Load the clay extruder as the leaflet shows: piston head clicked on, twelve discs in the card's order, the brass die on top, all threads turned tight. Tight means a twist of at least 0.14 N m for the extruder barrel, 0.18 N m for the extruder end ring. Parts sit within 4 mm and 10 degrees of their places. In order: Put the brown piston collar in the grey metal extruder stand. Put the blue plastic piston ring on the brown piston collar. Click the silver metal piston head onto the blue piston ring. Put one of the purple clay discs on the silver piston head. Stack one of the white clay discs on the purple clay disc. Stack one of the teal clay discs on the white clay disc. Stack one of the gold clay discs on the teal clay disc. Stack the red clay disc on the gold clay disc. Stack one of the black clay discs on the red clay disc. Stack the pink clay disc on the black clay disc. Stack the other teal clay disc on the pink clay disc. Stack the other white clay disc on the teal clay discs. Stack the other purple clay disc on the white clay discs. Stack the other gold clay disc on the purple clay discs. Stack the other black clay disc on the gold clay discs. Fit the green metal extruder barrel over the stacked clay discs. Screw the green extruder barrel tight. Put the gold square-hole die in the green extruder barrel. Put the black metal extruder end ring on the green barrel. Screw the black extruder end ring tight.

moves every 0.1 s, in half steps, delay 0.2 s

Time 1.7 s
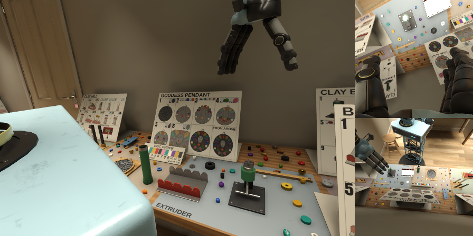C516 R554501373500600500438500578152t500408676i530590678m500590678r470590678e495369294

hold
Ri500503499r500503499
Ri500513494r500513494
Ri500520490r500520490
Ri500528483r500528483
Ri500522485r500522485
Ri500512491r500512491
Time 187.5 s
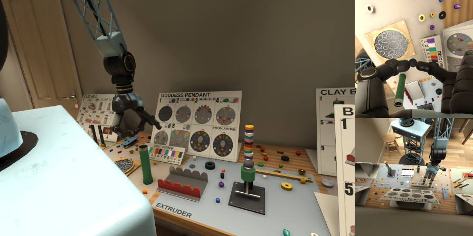C516 R451557407499600508573495568012t500479658i530616665m500515660r470611668e436390346

R597456414497488500500
R602456416497488500500e557458434
R603458420497490500500
R604458422497490500500
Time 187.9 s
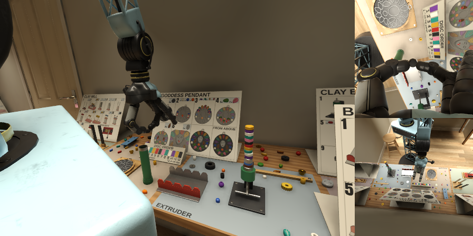C516 R471548389499600508566495575012t500479658i530616665m500515660r470611668e452379332

R608460423497488500500
R610460426499488498500
R612462431499488498500
R613464432497488500500
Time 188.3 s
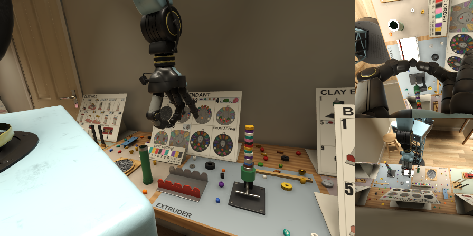C516 R493539373498600507560495580012t500479658i530616665m500515660r470611668e464371318

R617466434497488500500
R617468437499490498500
R612472444499490498500
R602478451499490498500e528502493
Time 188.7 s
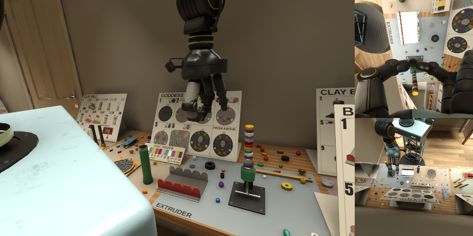C516 R517532359497600507552495585012t500479658i530616665m500515660r470611668e473368306

R589488460497492500500e527506504
R569498471499494498500
R549510480499496498500
R528512490
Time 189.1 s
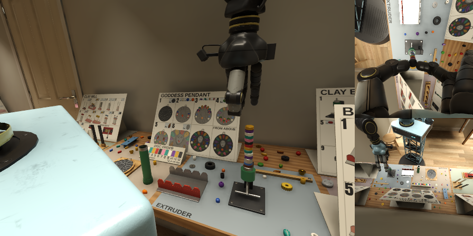C516 R537528349496600507547496588012t500479658i530616665m500515660r470611668e479368303

R510508497
hold
hold
R500500500499500498500
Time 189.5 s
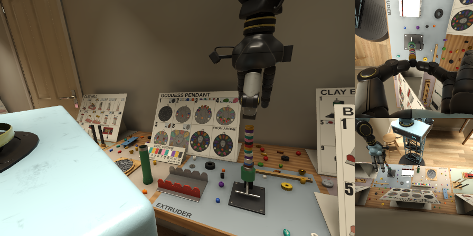C516 R542530347497600506545496589012t500479658i530616665m500515660r470611668e484369304

hold
R500506500
R500514500
R500518500
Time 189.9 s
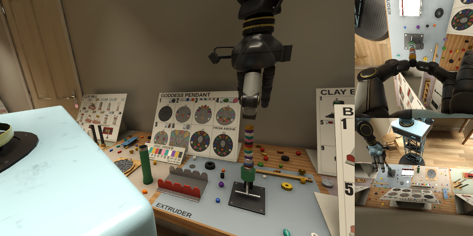C516 R542530347497600506545496589012t500479658i530616665m500515660r470611668e484369305

R500516500
R500512500
R500510500
R500508500
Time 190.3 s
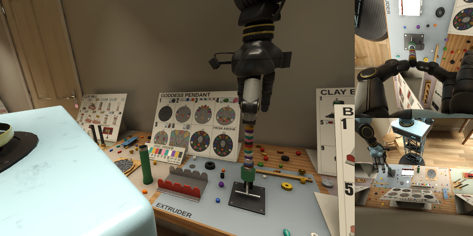C516 R542533347497600506545496589012t500479658i530616665m500515660r470611668e485370307

R499506498
hold
hold
hold
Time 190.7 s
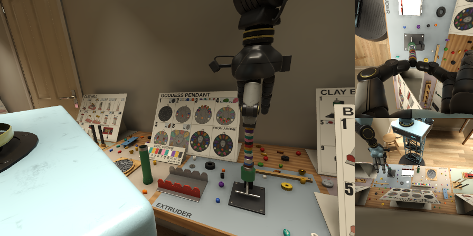C516 R542535347497600506545496589012t500479658i530616665m500515660r470611668e486371308

Rm500496498
hold
R498500501
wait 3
R499498498t500501500m500498499
Rt500501500i500501500m500499500
R500498500t500499500m500501500
